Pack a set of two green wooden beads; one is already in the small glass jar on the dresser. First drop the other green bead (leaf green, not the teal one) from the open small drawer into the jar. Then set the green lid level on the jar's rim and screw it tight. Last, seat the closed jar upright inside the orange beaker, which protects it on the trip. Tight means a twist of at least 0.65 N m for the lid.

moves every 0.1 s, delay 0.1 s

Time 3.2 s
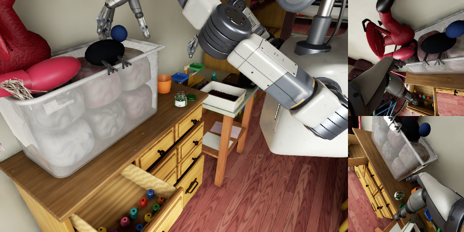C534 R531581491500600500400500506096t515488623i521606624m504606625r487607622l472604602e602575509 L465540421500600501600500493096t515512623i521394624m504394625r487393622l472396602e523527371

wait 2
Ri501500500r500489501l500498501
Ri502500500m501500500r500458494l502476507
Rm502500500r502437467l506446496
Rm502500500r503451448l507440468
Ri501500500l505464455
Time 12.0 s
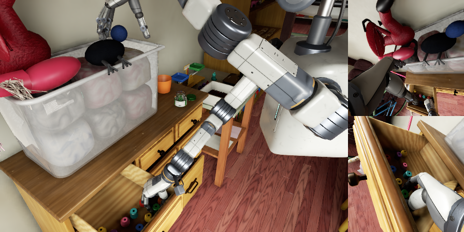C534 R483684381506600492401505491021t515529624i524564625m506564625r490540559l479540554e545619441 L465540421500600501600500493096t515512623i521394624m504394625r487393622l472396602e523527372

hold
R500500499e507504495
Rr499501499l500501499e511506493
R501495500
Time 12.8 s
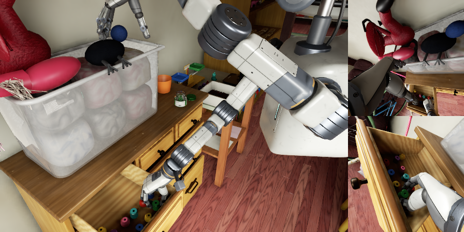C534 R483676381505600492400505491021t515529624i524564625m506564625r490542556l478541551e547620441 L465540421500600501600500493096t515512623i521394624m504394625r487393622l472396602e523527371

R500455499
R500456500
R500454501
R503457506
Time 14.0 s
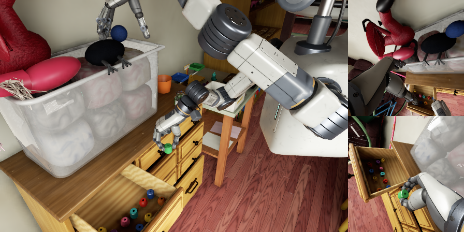C534 R495634411504600493400503492021t515529624i524564625m506564625r490543556l478541551e548618465 L465540421500600501600500493096t515512623i521394624m504394625r487393622l472396602e523527371

R520493551501500500500
R520493551
R520493552
R520493551501500500500
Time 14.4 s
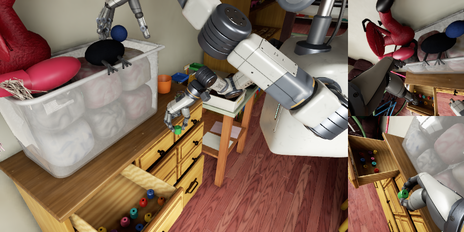C534 R504630437503600494400502492021t515529624i524564625m506564625r490543556l478541551e566612489 L465540421500600501600500493096t515512623i521394624m504394625r487393622l472396602e523527371

R520492551
R519492548501500500500
R516493541501499500500
R514493538
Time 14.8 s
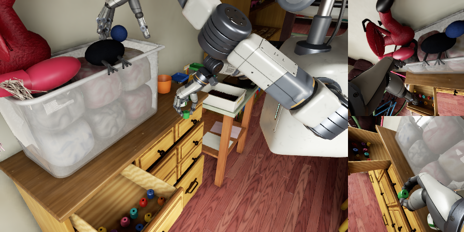C534 R512627455502600495400502492021t515529624i524564625m506564625r490543556l478541551e581601502 L465540421500600501600500493096t515512623i521394624m504394625r487393622l472396602e523527371

R515493539501500500500e540496498
R516493541501500501500e538514485
R518493545e536514482
R520493549e530509484
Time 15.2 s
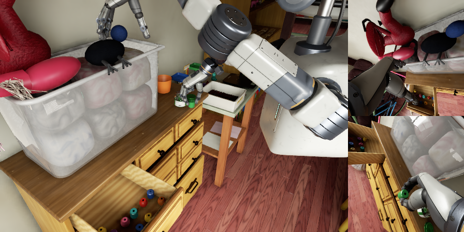C534 R518624473501600496400501491021t515529624i524564625m506564625r490543556l478541551e599597502 L465540421500600501600500493096t515512623i521394624m504394625r487393622l472396602e523527371

R518492552501500500500
R515492554
R505492552502500500500
R490492550
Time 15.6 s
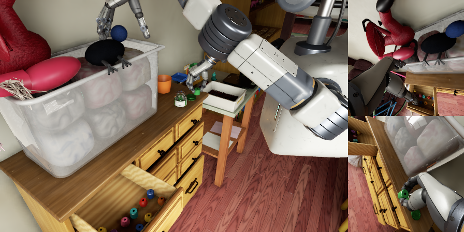C534 R525621498501600498400500491021t515529624i524564625m506564625r490543556l478541551e608599497 L465540421500600501600500493096t515512623i521394624m504394625r487393622l472396602e523527372

R474494540502500500500
R464496528502500501500
R466498516502501501500
R474499508
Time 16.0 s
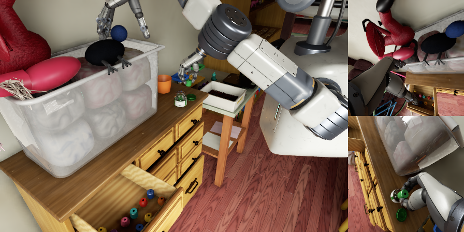C534 R514619511500600499400500491021t515529624i524564625m506564625r490543556l478541551e600593504 L465540421500600501600500493096t515512623i521394624m504394625r487393622l472396602e523527372

R484500503
R493500500
hold
hold
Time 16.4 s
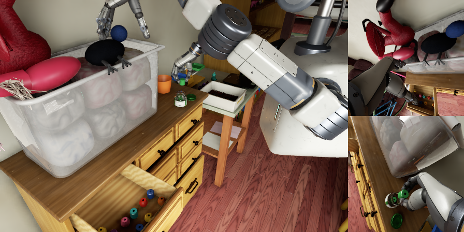C534 R508619512500600500400500492021t515529624i524564625m506564625r490543556l478541551e595589507 L465540421500600501600500493096t515512623i521394624m504394625r487393622l472396602e523527372

hold
R499506502t503516495
R498512504
R497519506
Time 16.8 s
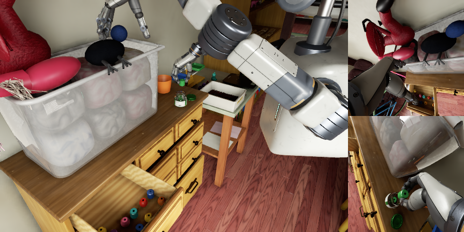C534 R508621513500600500400500492020t516529624i524564625m506564625r490543556l478541551e595589507 L465540421500600501600500493096t515512623i521394624m504394625r487393622l472396602e523527372

R497524507
R497522506
R498518504t501515496i499491497
R499514502
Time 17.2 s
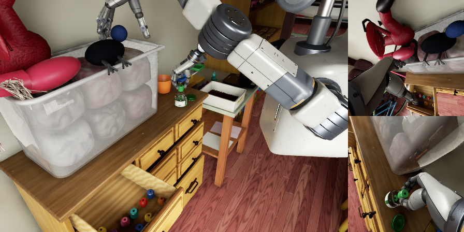C534 R507630515500600500400500492020t516529624i524565625m506564625r490543556l478541551e595591507 L465540421500600501600500493096t515512623i521394624m504394625r487393622l472396602e523527372

R500511501t501511497i499493498m500494498e502500499
R500506500t500504499i499498500m500498500
Rt500499500i500502500m500501500
Rt500497500i500504500m500503500
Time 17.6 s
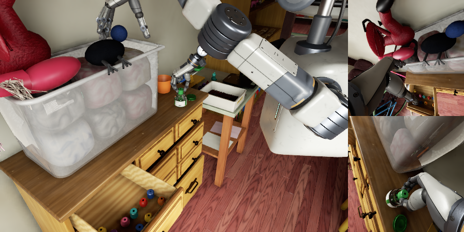C534 R507634516500600500400500492022t516528624i524565626m507565625r490543556l478541551e595591506 L465540421500600501600500493096t515512623i521394624m504394625r487393622l472396602e523527371

Rt501497500i500504500m500504500
Rm500503500
Rt500499500i500502500m500502500r500499502l500499502
Rt499499500m500502500r500498506l501498505
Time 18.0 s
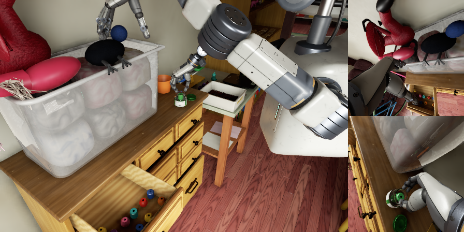C534 R506634515500600500400500492029t516525624i524569626m507569625r490543556l478541551e595591506 L465540421500600501600500493096t515512623i521394624m504394625r487393622l472396602e523527371

Rr500499505l500499504
hold
Rr500500502l500500502
Rr500500502
Rr500500502
Rt499494500i499506500m500506500r500500502l501500502
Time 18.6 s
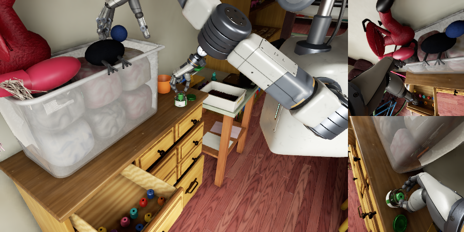C534 R506634515500600500400500492031t516524624i524570626m507570625r490541563l478540557e595591506 L465540421500600501600500493096t515512623i521394624m504394625r487393622l472396602e523527371

R501494501t499482500i499518500m500518500r500500502
R503488502t500483500
R509486509500499500500r500499501l500500501
R516488518r500499501
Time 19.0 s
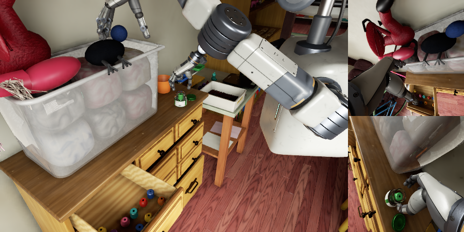C534 R508629517500600500400500491065t515507624i523587626m507587625r490541565l479540559e596591506 L465540421500600501600500493096t515512623i521394624m504394625r487393622l472396602e523527371

R522500525
R525513528500499499500
R521521524
R516523519500499500500
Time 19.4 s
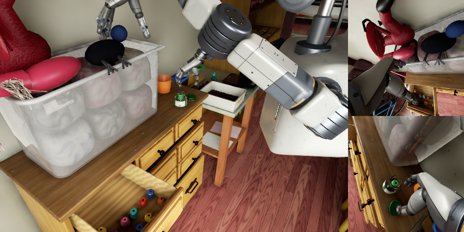C534 R517632527500600500400500490067t515506624i523588626m507588625r490540566l478540559e599593504 L465540421500600501600500493096t515512623i521394624m504394625r487393622l472396602e523527371

R510518512
R506512507
R503505504
hold
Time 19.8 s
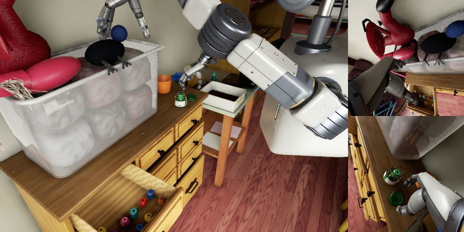C534 R521639532500600500401500490067t515506624i523588626m507588625r490540566l478540559e600596503 L465540421500600501600500493096t515512623i521394624m504394625r487393622l472396602e523527371

R500500500
hold
R500501500
R500507500
R500514501
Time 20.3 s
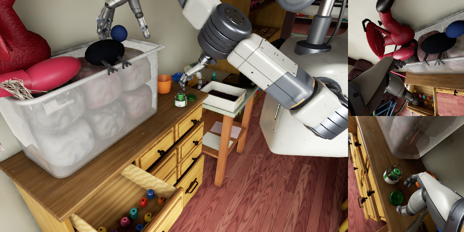C534 R521639532500600500401500490067t515506624i523588626m507588625r490540566l478540559e600596502 L465540421500600501600500493096t515512623i521394624m504394625r487393622l472396602e523527371

R500520501
R500522501
R500518501
R500514500
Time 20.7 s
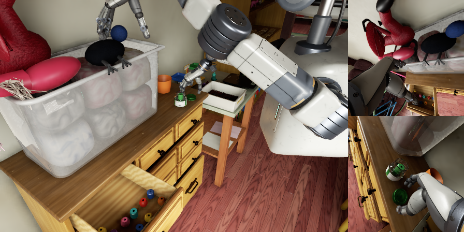C534 R521648533500600500401500490067t515506624i523588626m507588625r490540566l478540559e599598501 L465540421500600501600500493096t515512623i521394624m504394625r487393622l472396602e523527371

R500513500
R500511500
R500506500
hold
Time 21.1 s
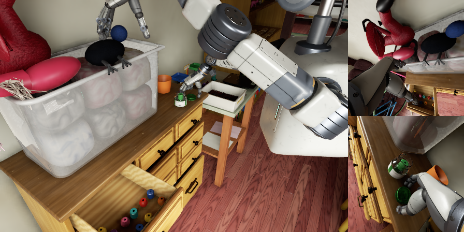C534 R521653532500600500401500490067t515506624i523588626m507588625r490540566l478540559e599600500 L465540421500600501600500493096t515512623i521394624m504394625r487393622l472396602e523527371

R500501500500500499500
hold
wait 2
R500500500t500507500i500496500m499495500
Rm500495500
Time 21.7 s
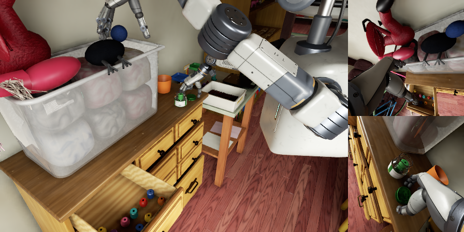C534 R521653533500600500401500490067t515506624i523588626m507588625r490540566l478540559e598600500 L465540421500600501600500493096t515512623i521394624m504394625r487393622l472396602e523527371

Ri500496500m500495500
Rt500505500i500496500m500495500
Ri500495500m500495500
Rt500504500i500495500m500495500
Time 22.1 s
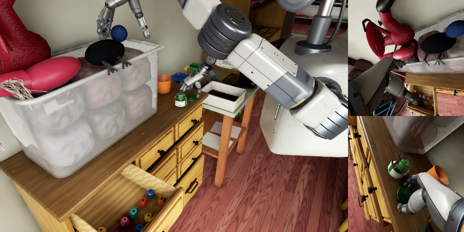C534 R521653532500600500401500490055t515513624i523583626m506582625r490540566l478540559e598600500 L465540421500600501600500493096t515512623i521394624m504394625r487393622l472396602e523527371

Rt500499500i500495500m500501500
Ri500495500m500501500
Rt500509499i500497499m500495499
Rt502529495i499489498m500486497r500500498l500500498
